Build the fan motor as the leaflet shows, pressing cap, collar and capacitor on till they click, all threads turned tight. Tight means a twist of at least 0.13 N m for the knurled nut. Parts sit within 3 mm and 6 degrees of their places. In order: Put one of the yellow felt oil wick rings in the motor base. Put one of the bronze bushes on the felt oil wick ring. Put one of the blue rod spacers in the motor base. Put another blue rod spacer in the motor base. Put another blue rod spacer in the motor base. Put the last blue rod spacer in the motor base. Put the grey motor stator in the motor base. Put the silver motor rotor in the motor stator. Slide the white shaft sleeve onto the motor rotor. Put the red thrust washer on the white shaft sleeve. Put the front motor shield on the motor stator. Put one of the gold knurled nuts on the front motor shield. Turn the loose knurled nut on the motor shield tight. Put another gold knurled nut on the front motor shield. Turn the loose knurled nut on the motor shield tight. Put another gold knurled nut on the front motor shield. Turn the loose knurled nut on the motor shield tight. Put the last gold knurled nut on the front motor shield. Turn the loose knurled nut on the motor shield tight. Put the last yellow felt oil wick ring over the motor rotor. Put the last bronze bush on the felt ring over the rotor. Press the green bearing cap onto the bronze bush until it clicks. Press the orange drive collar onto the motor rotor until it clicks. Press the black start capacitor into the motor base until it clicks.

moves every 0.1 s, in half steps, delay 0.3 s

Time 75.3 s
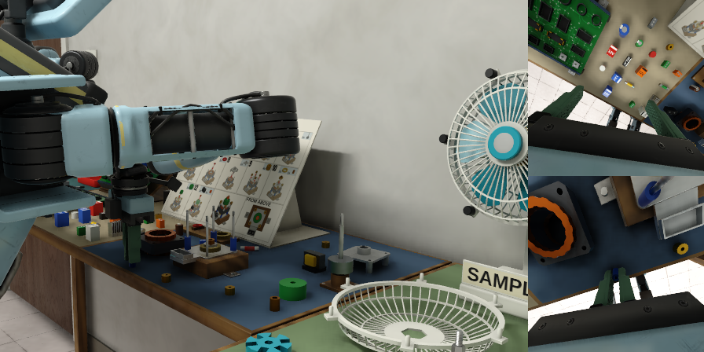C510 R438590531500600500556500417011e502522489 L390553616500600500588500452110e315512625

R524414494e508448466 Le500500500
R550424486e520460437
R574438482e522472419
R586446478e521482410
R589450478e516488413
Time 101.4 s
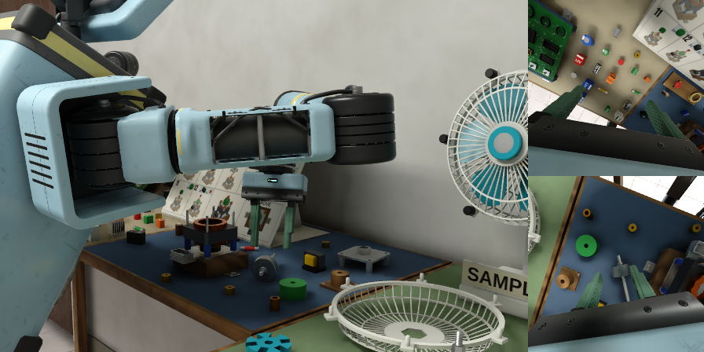C510 R504577515492594466402500522041e533519457 L414553615500600500588500452110e339512625

R505494522483500503500e480486546
R503498505496500500500
hold
hold
hold
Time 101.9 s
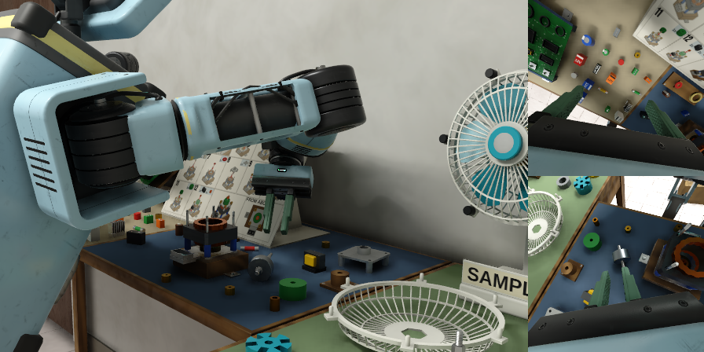C510 R506574526486578440402500522022e525511485 L414553615500600500588500452110e339511625

R489524504e493496513
R480546504e491500521
R482552505e494512522
R490548503
R496542500
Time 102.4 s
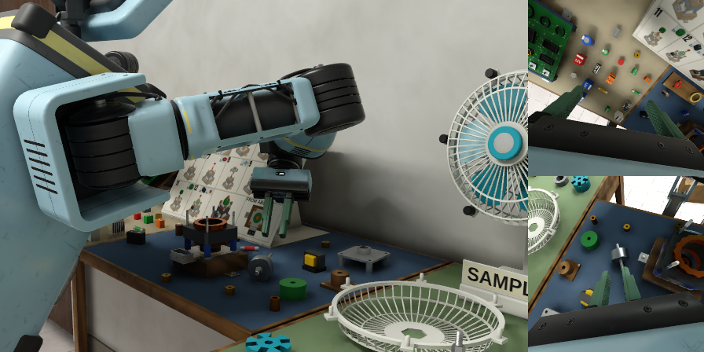C510 R504578526486579440402500522022e525511486 L414553615500600500588500452110e339512625

R498532501
R498520501
hold
hold
R502500499500500500478
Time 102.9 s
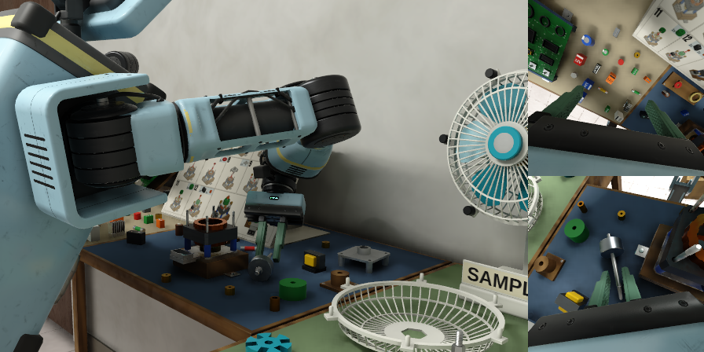C510 R502588527486579440402500522022e524515489 L414553615500600500588500452110e339511625

hold
R500500500
hold
hold
hold
R500470500
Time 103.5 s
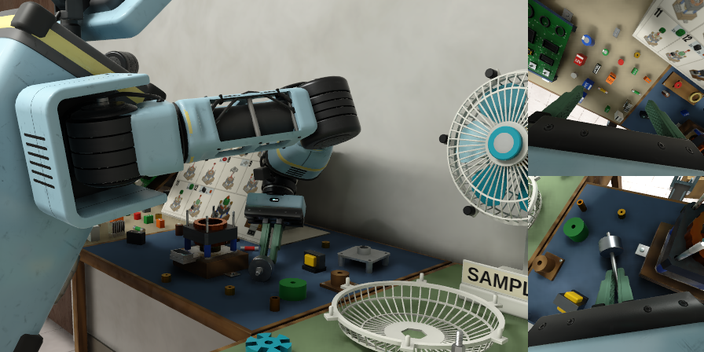C510 R502589527486579440402500522007e524516489 L414553615500600500588500452110e339511625

R498438501502498499500
R495414503512490498500
R489404504526478497500
R479406507548462496500
R470416512566448500500e512440411
R462420514575444507500e515462396
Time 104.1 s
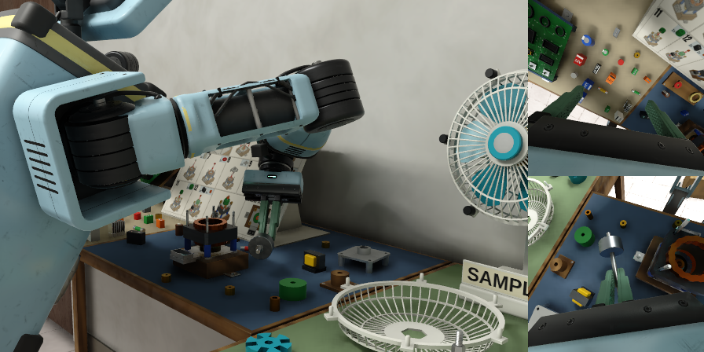C510 R502575527491583446401500516007e524509486 L414553615500600500588500452110e339511625

R459420516574442514500e518488387
R454420516570442523500e517512390
R452420513565444530500e514530396
R459438509553454530500
R464460506543460529500
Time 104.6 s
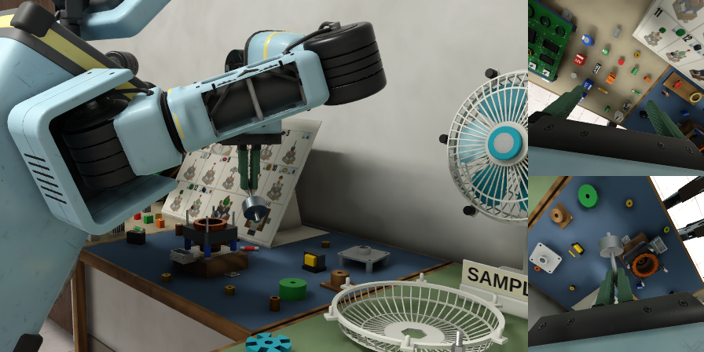C510 R492552531498600506406500467007e528497462 L414553615500600500588500452110e339511625

R458482507542456539500
R451494507546450546500
R457504501539456542500
R470512499527468536500
R484534500513482520500e500542488
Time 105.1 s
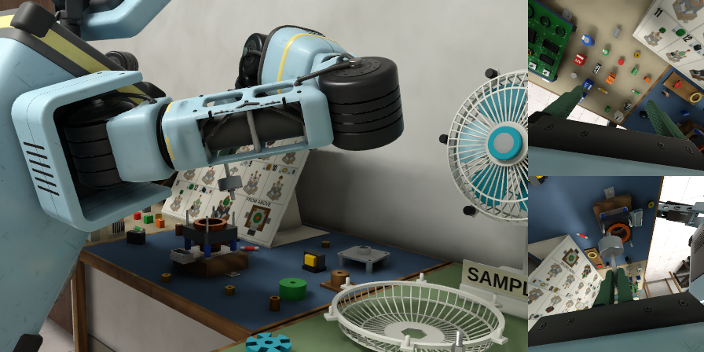C510 R480540533457580542430499429007e531509441 L414553615500600500588500452110e339511625

R494554501504494507500e500526491
R498556501
R502546499
R502524499
hold
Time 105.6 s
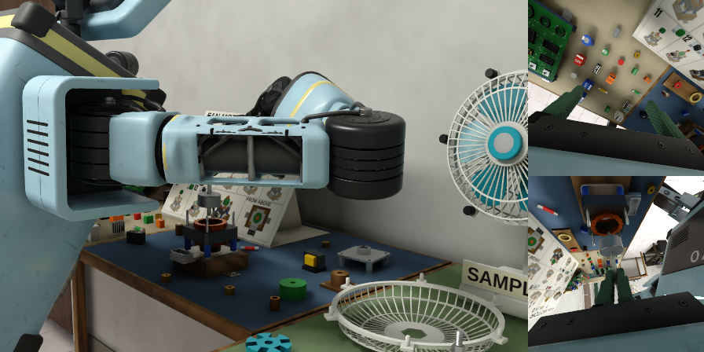C510 R474549533434561543445500416007e531524435 L414553615500600500588500452110e339511625

hold
hold
hold
R498504501498500497500
R498508501496500493500
R498514501497502495500
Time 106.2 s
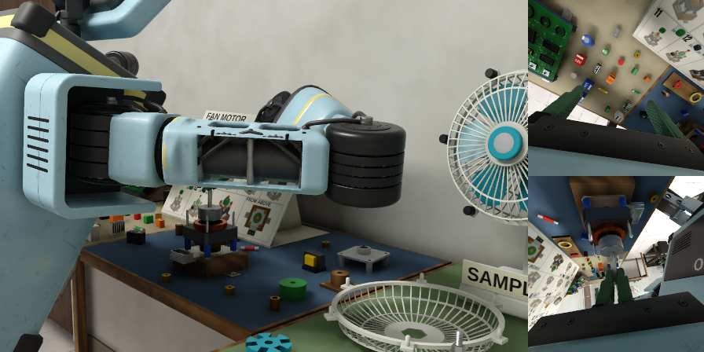C510 R475554533434561543445500416007e531527435 L414553615500600500588500452110e339511625

R500520500499500498500
R500524500
R500522500
R500512500
R500504500
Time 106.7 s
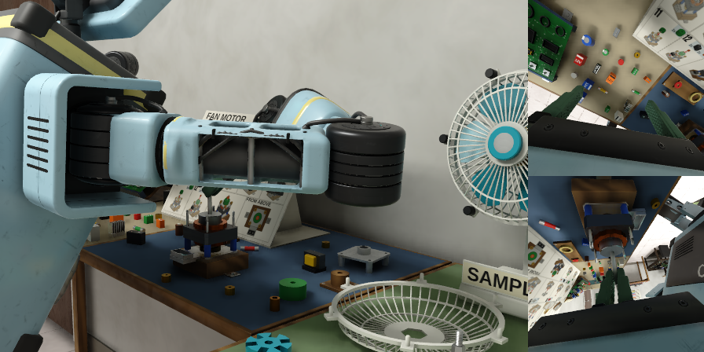C510 R474558533436565542445500416007e531527436 L414553615500600500588500452110e339511625

hold
hold
R500510500
R500520500
R500516500
hold
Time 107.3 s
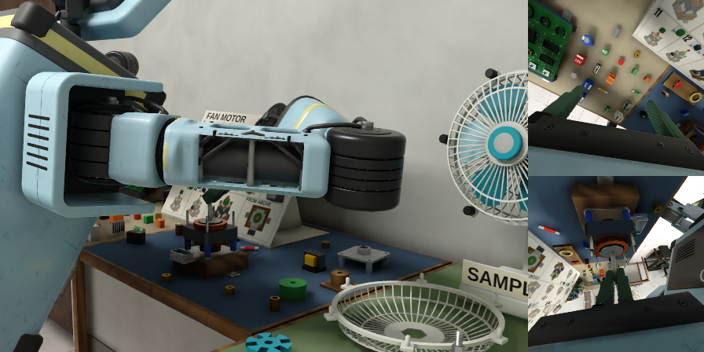C510 R474560533436565542445500416007e531529436 L414553615500600500588500452110e339511625

hold
R500502500499500498515
hold
hold
hold
hold
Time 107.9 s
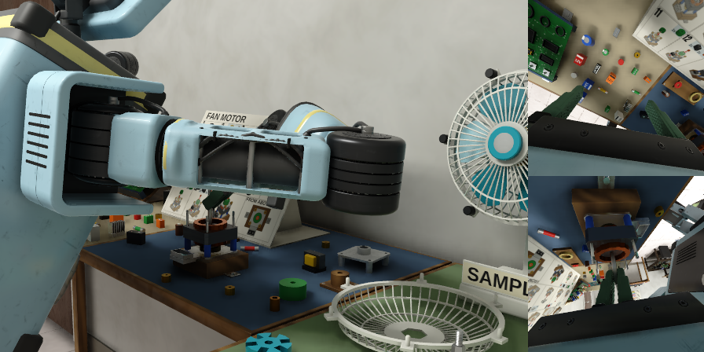C510 R474563533436565542445500416007e531530436 L414553615500600500588500452110e339511625

hold
hold
hold
R500470500 L503496510500474500460
R500438500e502468503 L509494520500444500460
R499422498 L512492530500422500460
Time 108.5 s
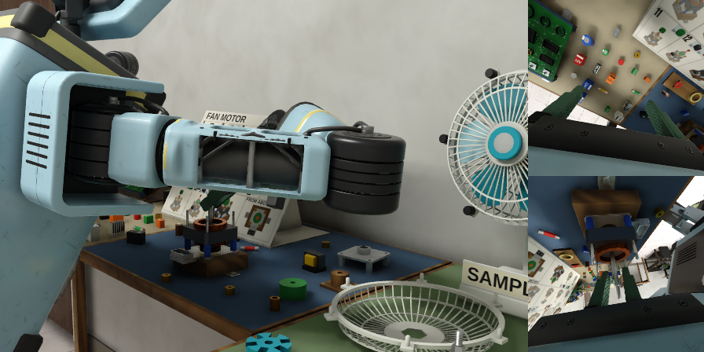C510 R474563533436565542445500416022e531530436 L414553615500600500588500452110e339511625

R501426497 L513490536500410500460
R515452485497492495500 L514488538500402500460
R533486468492480486500 L516488537502400499463e513488502
R557506446485466474500 L516488537502402499500e514484501
R577514425483456461500 L516488537500402500500e514484501
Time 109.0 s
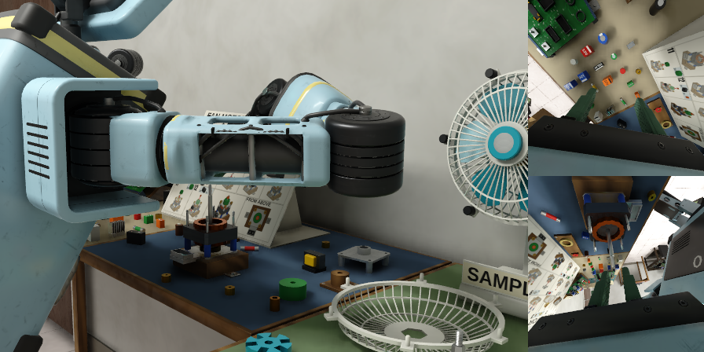C510 R474548533437565542445500416022e531523437 L416551621500600500600500504061e341511626

R589516417485450456500 L514488538500400500500
R593516416488448454500 L514488538502400499500
R594516418492448452500e494486473 L514488538502402499500
R597516419497448449500e488484461 L514488538500402500500
R599514422502448451500e484496447 L516488537500400500500
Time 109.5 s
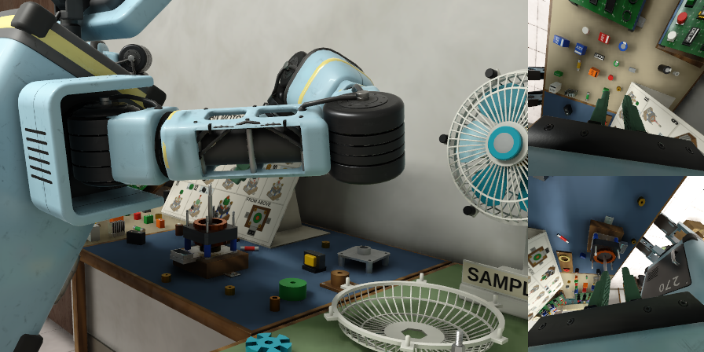C510 R491549517448584514475501403022e531519435 L420548632500600499556501583024e345507626

R594512427506450453500e479504436 L516488537502400499500
R574510443506460462500 L516488537502402499500
R551506460506472474500 L514488538500402500500e523486501
R528504480501484486500 L514490538500400500500e525482500
L514490538503400501500e525486500
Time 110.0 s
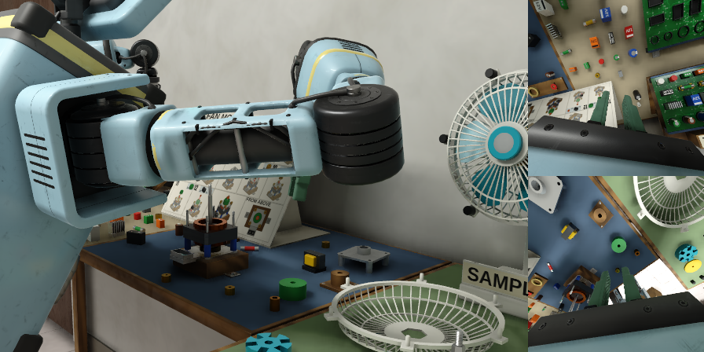C510 R516552496487599498523501403022e527517423 L425545642500600499467501594024e351505627

L514492538503402501500e528490501
L514496538500402500500e527488499
L516500537500400500500
L516504537502400499500
L514512538502402499500
